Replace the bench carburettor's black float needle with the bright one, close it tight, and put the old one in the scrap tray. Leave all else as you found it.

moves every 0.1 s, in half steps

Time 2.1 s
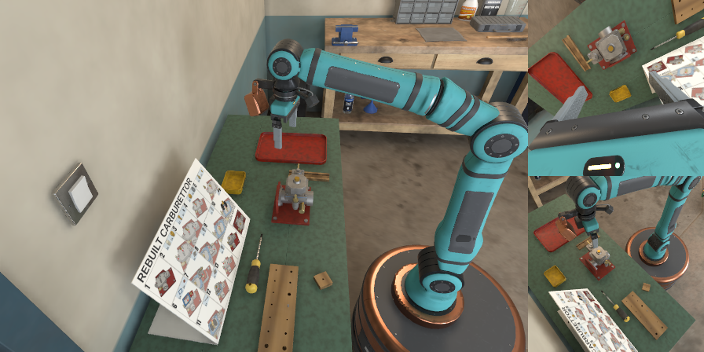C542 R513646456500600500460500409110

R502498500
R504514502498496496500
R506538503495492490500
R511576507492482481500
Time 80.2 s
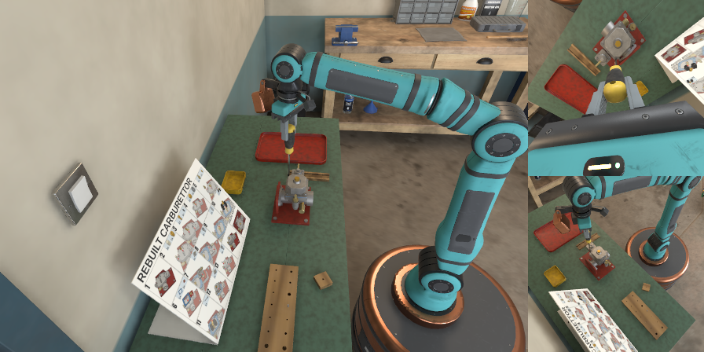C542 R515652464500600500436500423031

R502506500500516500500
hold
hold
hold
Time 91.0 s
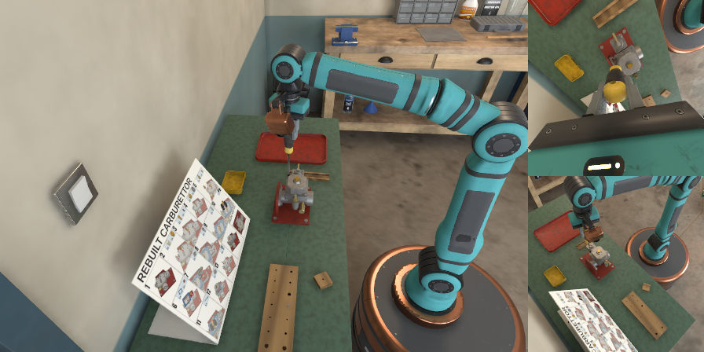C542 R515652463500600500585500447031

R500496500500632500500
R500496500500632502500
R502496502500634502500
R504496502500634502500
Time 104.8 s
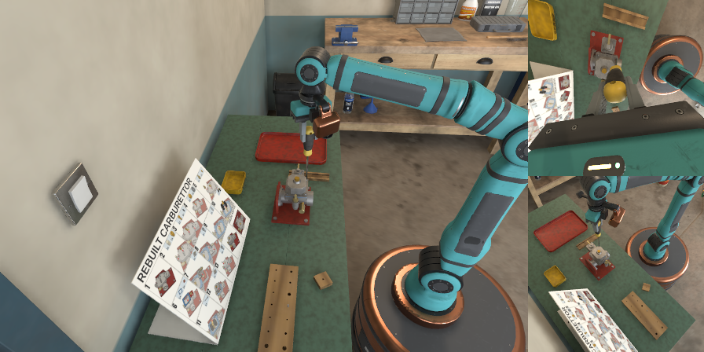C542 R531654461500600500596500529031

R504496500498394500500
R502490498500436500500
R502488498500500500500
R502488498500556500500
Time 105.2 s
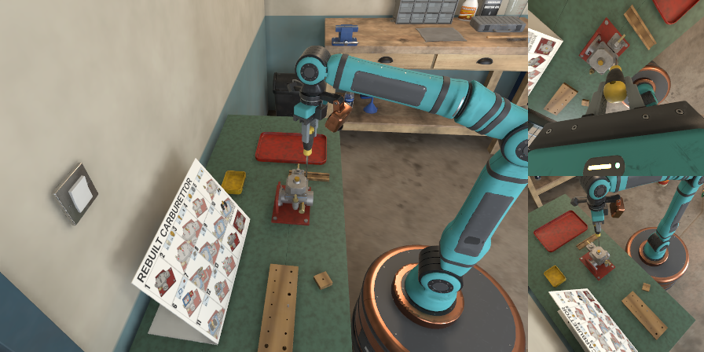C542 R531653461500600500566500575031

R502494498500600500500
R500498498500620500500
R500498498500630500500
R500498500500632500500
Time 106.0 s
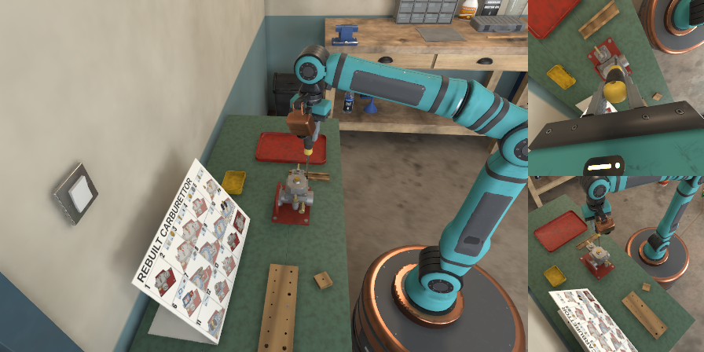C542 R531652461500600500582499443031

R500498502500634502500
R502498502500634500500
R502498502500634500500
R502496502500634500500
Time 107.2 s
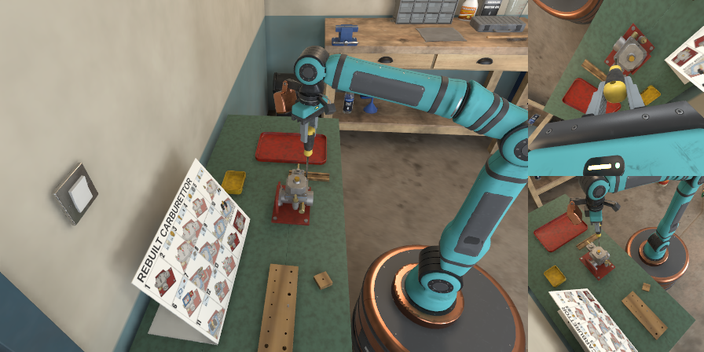C542 R531654462500600500430500429031

hold
R502498498500454500500
R502498498500410500500
R502498498500374500500
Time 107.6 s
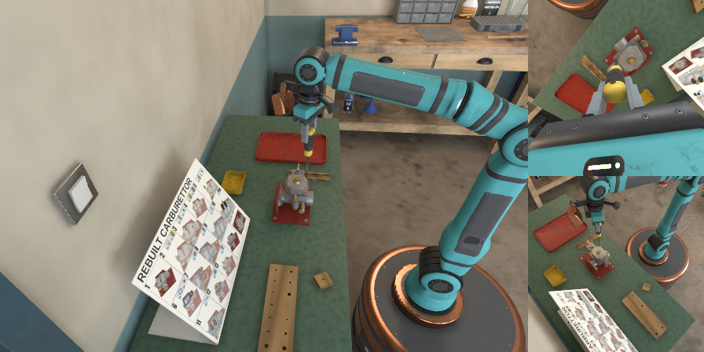C542 R531654462500600500447500415031

R502498498500368500500
R502498498498366500500
R502498498500364500500
R504498498500364500500
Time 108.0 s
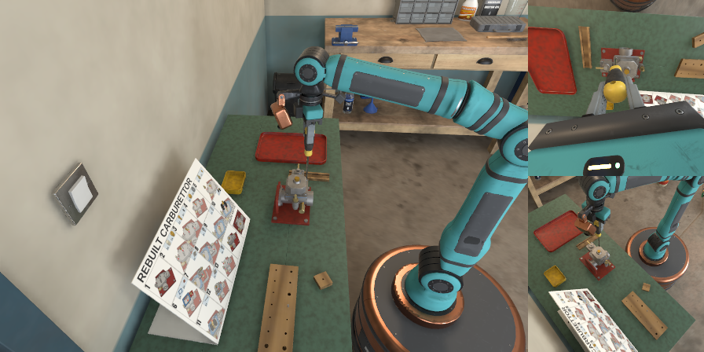C542 R530654462500600500524500403031

R504498498500364500500
R504498498500366500500
R504498500500366500500
R504498500500366500500
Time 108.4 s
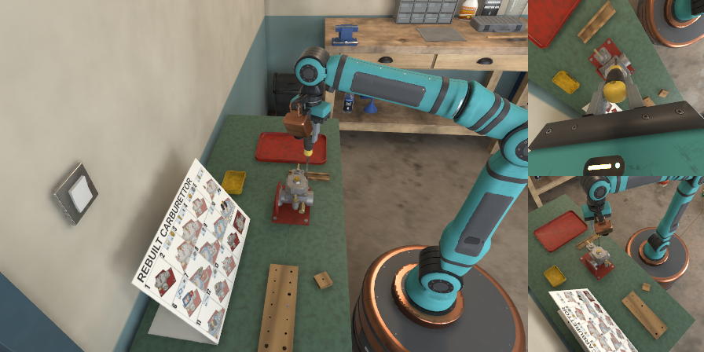C542 R531654461500600500582500443031

R504498500500364500500
R504498500500364500500
R504498500500364500500
R504498500500366500500
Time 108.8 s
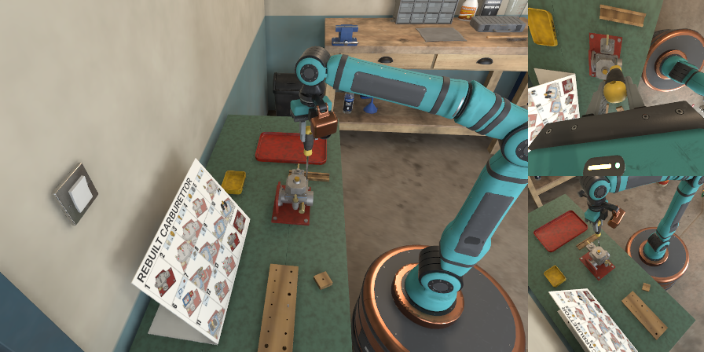C542 R531653461500600500595500531031

R504496500500394500500
R502490498500438500500
R502488498500500500500
R502490498500556500500
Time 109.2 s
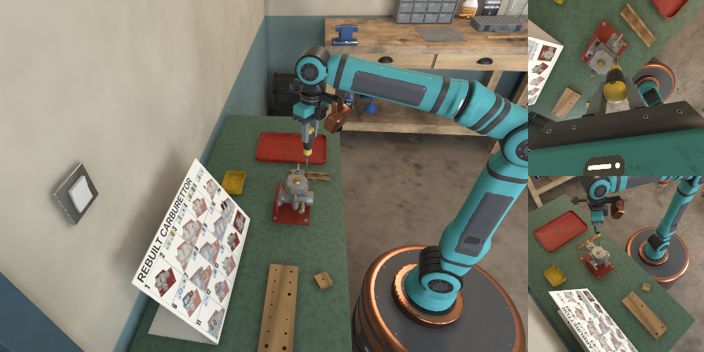C542 R531653461500600500572500569031

R502494498500598500500
R500498500500622500500
R500496500500630500500
R500498500500632500500
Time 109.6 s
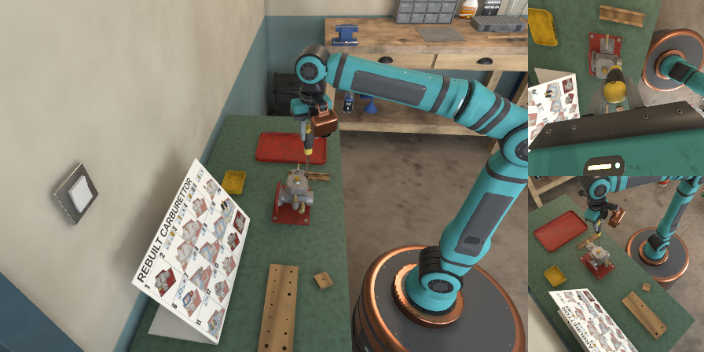C542 R531652461500600500599500511031

R500498500500632502500
R500498500500634502500
R500498500500634502500
R500496500500634500500
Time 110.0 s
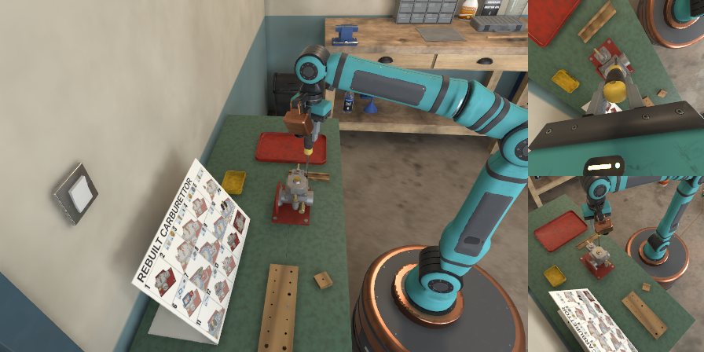C542 R531652461500600500577500436031

R500498502500634500500
R502496502500634500500
R502498502500634500500
R502498502500632500500
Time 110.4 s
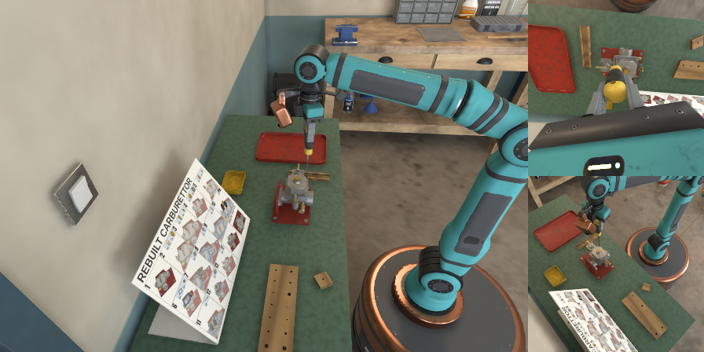C542 R531652462500600500507500400031

R502498502500632500500
R502498502502624500500
R504496500502606500500
R504500500502576500500
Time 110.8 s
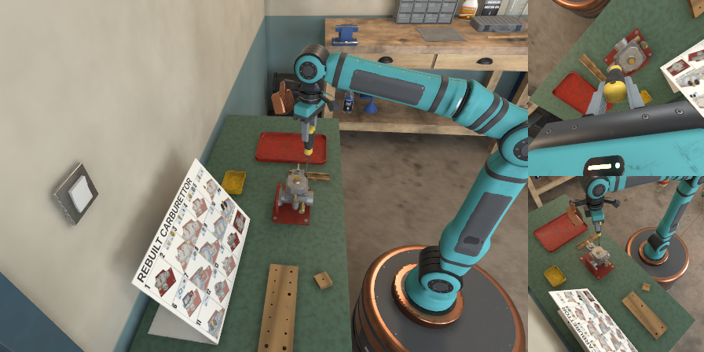C542 R531652462500600500437500423031

R502504500500540500500
R502506500500516500500
hold
hold
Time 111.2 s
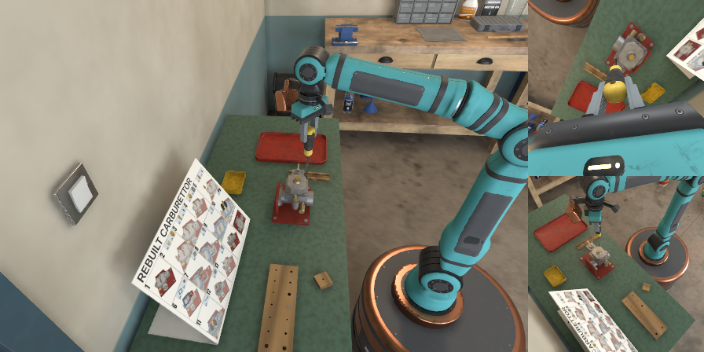C542 R531653462500600500424500435031

hold
R502498498500454500500
R502498498500410500500
R500498496500374500500
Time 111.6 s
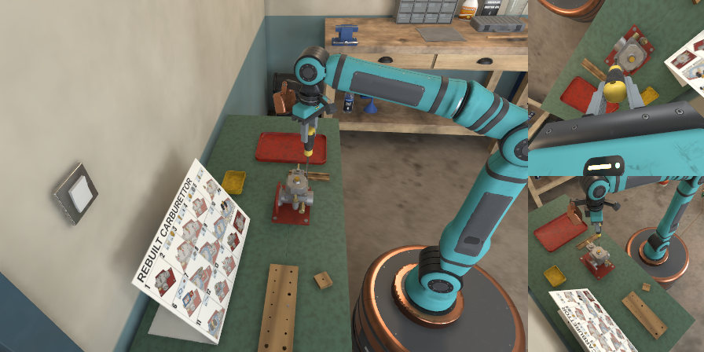C542 R531653462500600500440500420031

R502498498498368500500
R502498498498366500500
R502498498498364500500
R504498496500364500500
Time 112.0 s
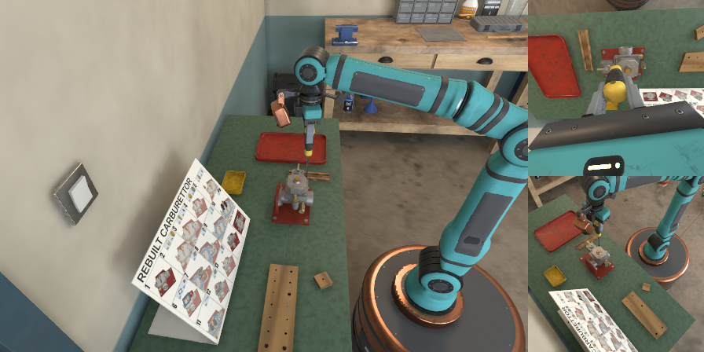C542 R531653462500600500516500401031

R504498496500364500500
R504498498498366500500
R504498498498366498500
R504498500498366498500
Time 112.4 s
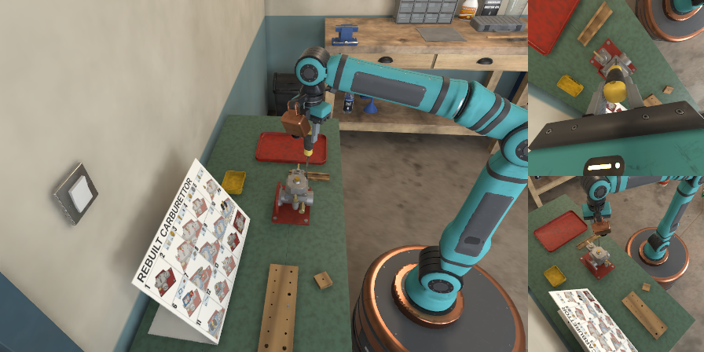C542 R531653461500600500583500444031

R504498498500364500500
R504498500500364500500
R504498500500364500500
R504498500500366500500
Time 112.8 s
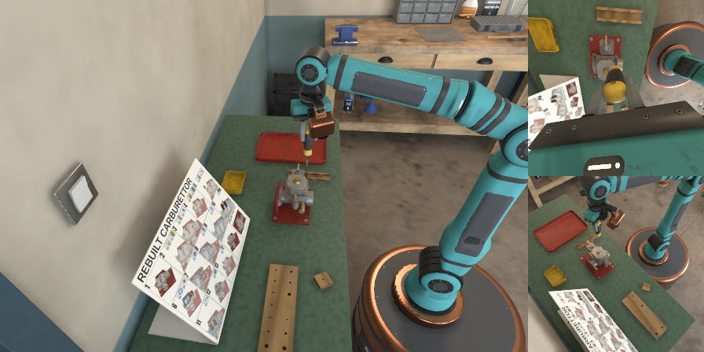C542 R531653461500600500597500523031

R504498500500366500500
R504496500500380500500
R502492500500418500500
R502488500500472500500
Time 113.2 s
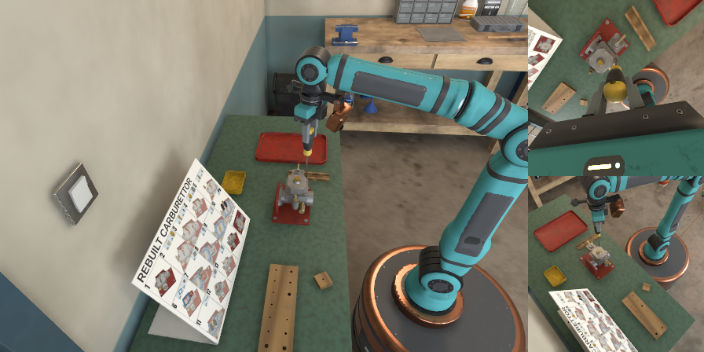C542 R531653462500600500558500581031

R502488498500536500500
R502492498500584500500
R500498498500616500500
R500498498500628500500
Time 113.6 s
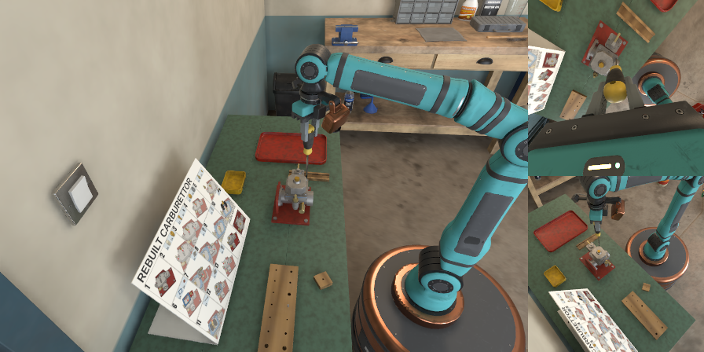C542 R531652461500600500583500555031

R500498498500632500500
R500498500500632500500
R500498500500632500500
R500498500500632500500
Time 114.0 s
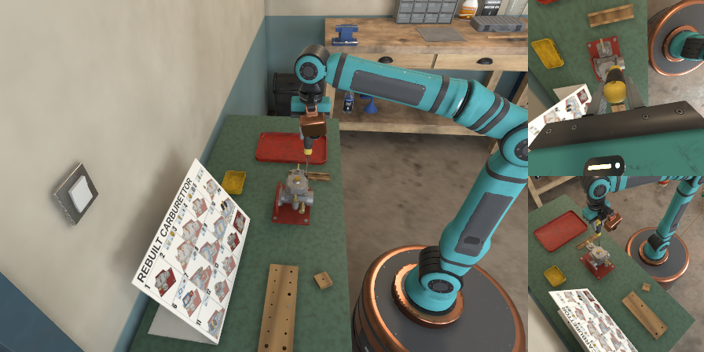C542 R531652461500600500598500479031

R500496500500634502500
R502498500500634502500
R502498502500634500500
R502498502500634500500
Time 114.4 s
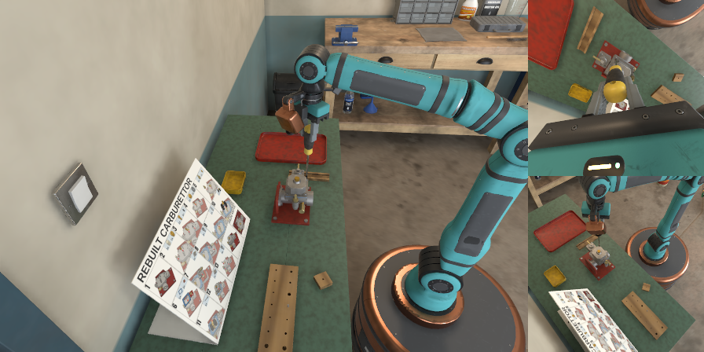C542 R531652461500600500552500415031

R500496502500634500500
R502496502502632500500
R502498502500630500500
R502498502500612500500
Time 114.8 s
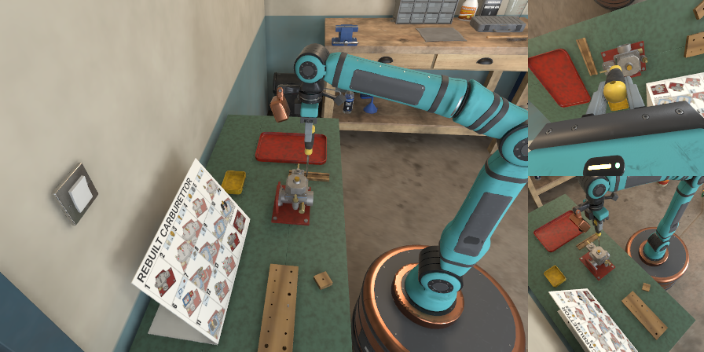C542 R531652462500600500475500403031

R502498500500590500500
R504502500502554500500
R504506498
R502506500
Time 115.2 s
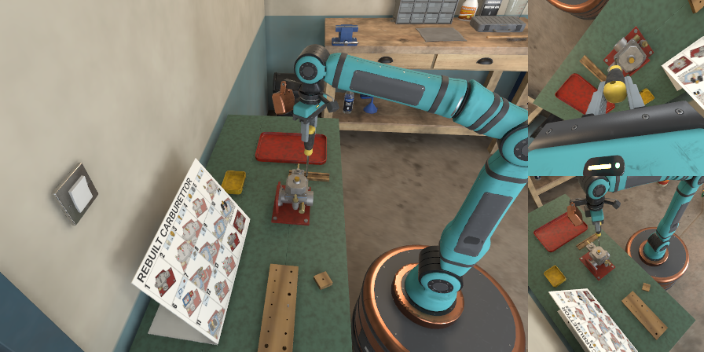C542 R531653462500600500438500422031

hold
R502498500
hold
hold
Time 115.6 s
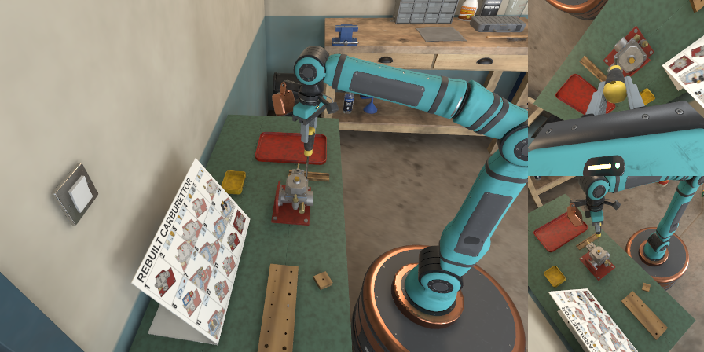C542 R531653462500600500438500422031

R502498498500456500500
R502498498500410500500
R502498498500374500500
R502498498498366500500
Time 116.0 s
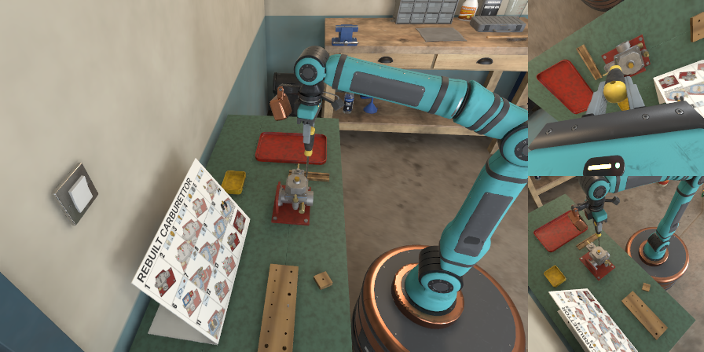C542 R531653462500600501475501403031

R502498498498366500500
R502498498500366500500
R502498498500366500500
R504498498500364500500
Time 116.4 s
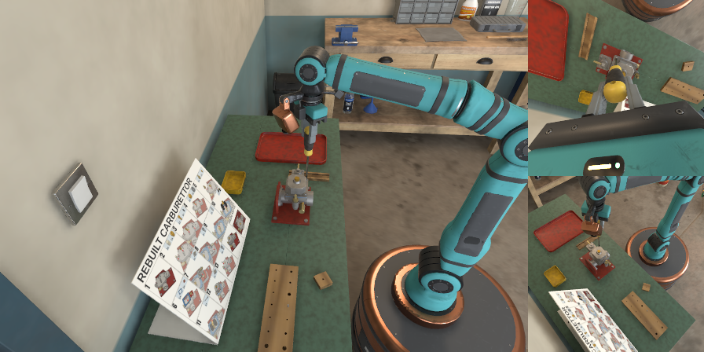C542 R531653462500600500553500415031

R504498498500364500500
R504498498500364500500
R504498498500366500500
R504498500500366500500
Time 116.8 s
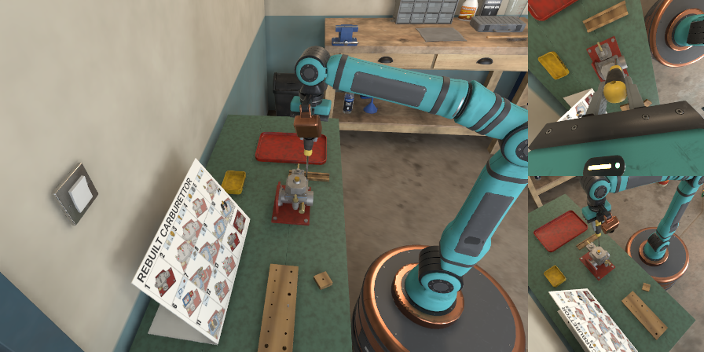C542 R531653461500600500598500481031

R504498500500366500500
R504498500500364500500
R504498500500366500500
R504496500500394500500
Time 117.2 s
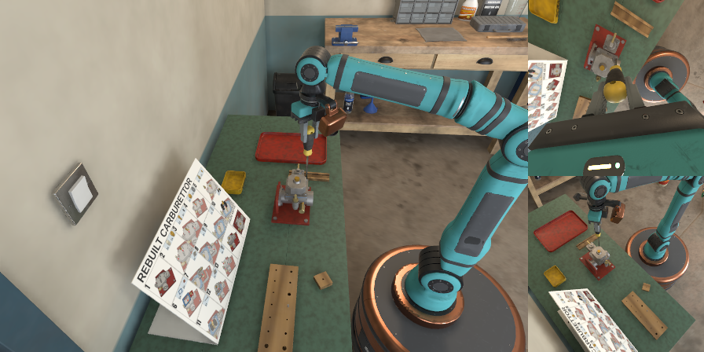C542 R531653461500600500581500559031

R502490500500438500500
R502488498500500500500
R502490498500556500500
R502494498500598500500
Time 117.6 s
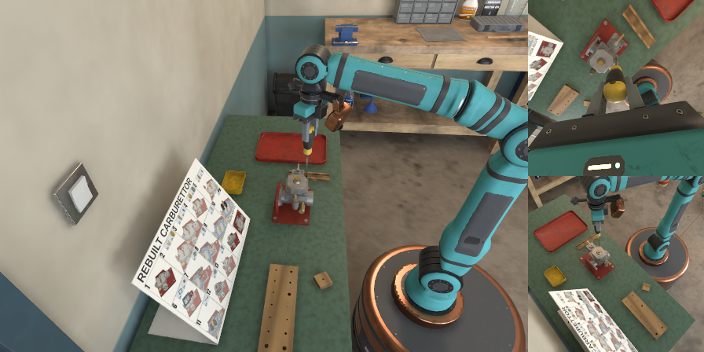C542 R531652461500600500572500570031

R500496500500622500500
R500498500500630500500
R500498500500632500500
R500498500500632500500
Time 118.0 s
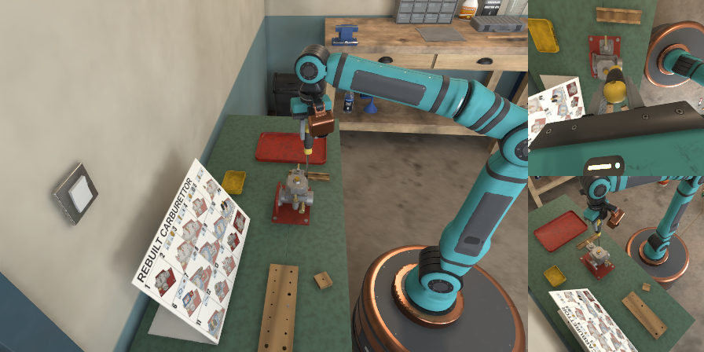C542 R531652461500600500600500502031

R500496500500632502500
R500498500500634502500
R500498500500634502500
R500498500500634500500
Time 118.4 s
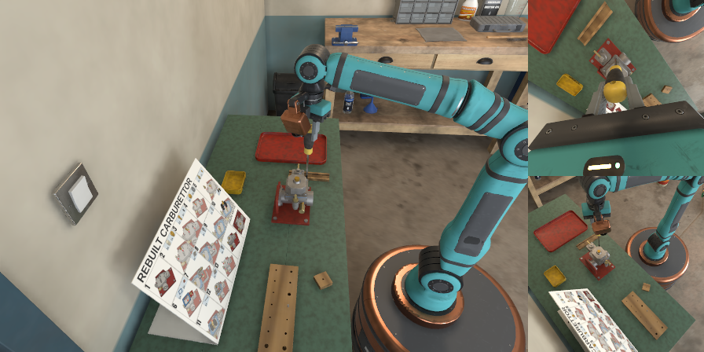C542 R531652461500600500571500429031

R500498502500634500500
R502498502500634500500
R502498502500634500500
R504496502500632500500
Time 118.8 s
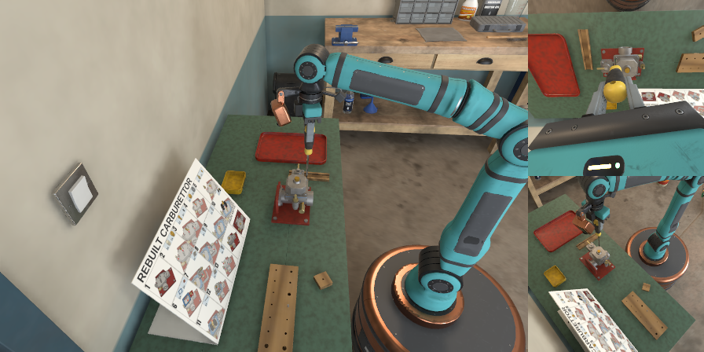C542 R531652462500600500497500400031

R502496502500624500500
R502498500502604500500
R502500500502576500500
R502504498
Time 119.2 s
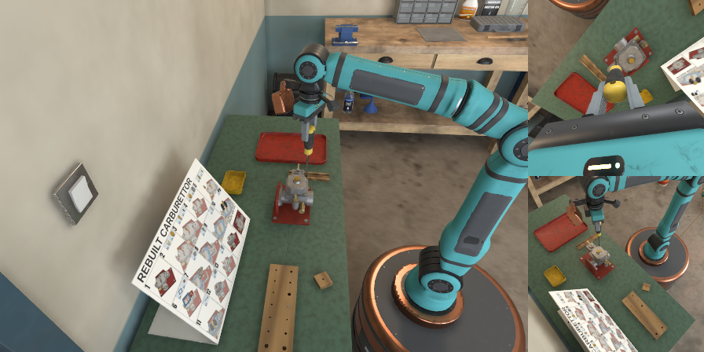C542 R531652462500600500437500423031

R504506500500516500500
hold
hold
hold
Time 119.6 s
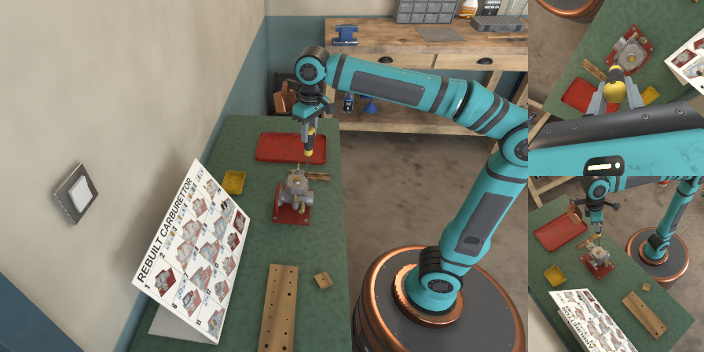C542 R531653462500600500431500427031

R502498498500456500500
R500498498500410500500
R500498496500374500500
R502498498500366500500
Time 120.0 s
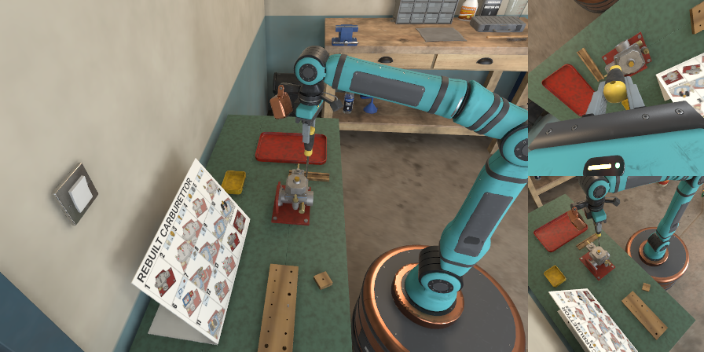C542 R531653462500600500467500406031

R502498498498366500500
R504498498498366500500
R502498498498366500500
R504498498500364500500
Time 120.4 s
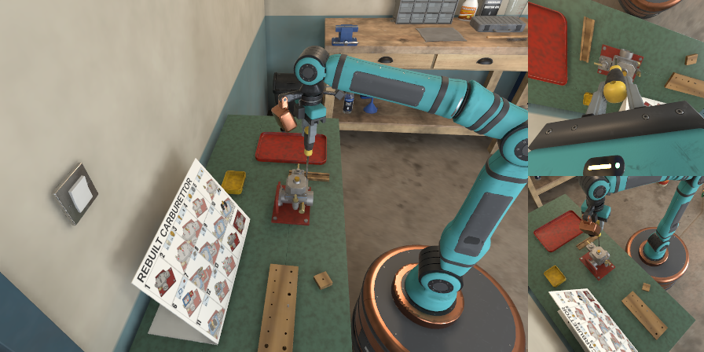C542 R531653462500600500545500411031

R504498498500364500500
R504498498500364500500
R504498498500366500500
R504498500500366500500
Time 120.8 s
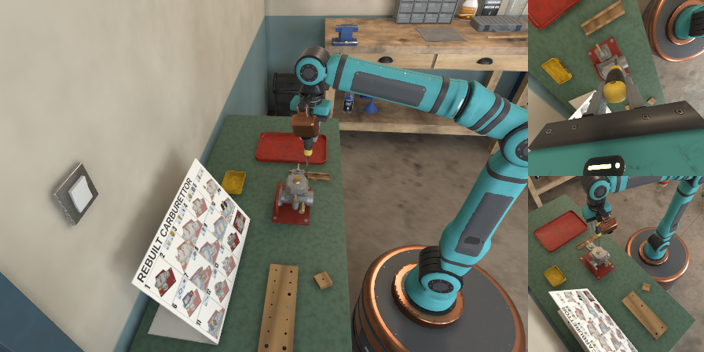C542 R531653461500600500596500472031

R504498500500366500500
R504498500500364500500
R504498500500364500500
R504496500500392500500
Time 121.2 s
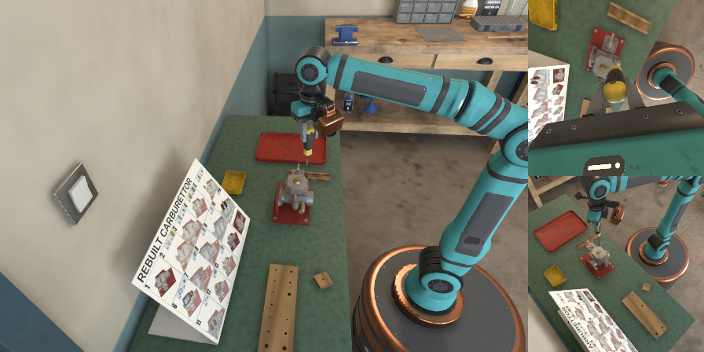C542 R531653461500600500586500551031

R502490500500438500500
R502488498500502500500
R502488498500558500500
R502494498500598500500
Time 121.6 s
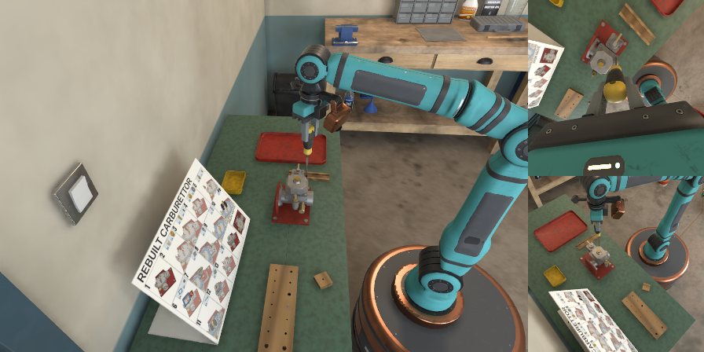C542 R531652461500600500578500563031

R500498500500620500500
R500498500500630500500
R500498500500632500500
R500498498500632500500
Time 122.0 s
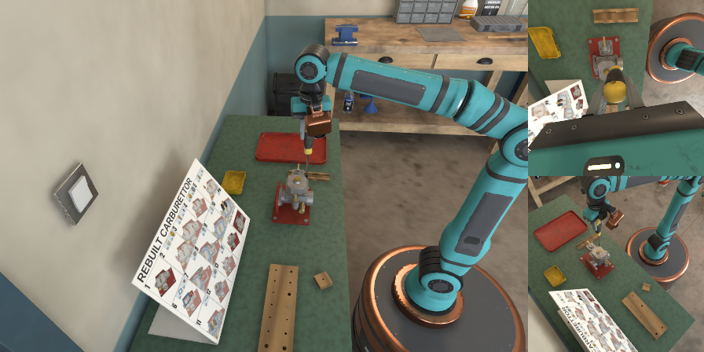C542 R531652461500600500600500493031

R500498500500632502500
R500498500500634502500
R500498502500634502500
R500498502500634500500
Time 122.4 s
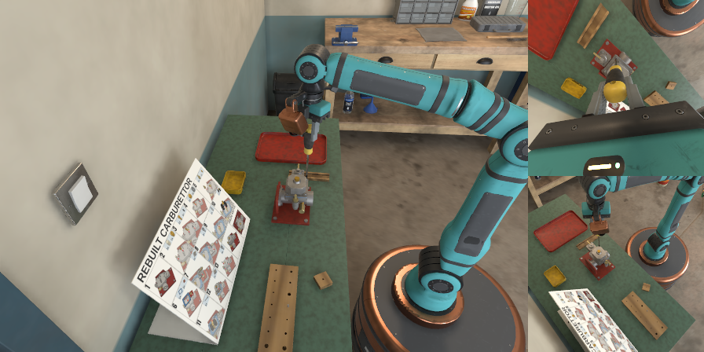C542 R531652461500600500564500423031

R500498502500634500500
R502496502500634500500
R504496500500634500500
R504496500500634500500
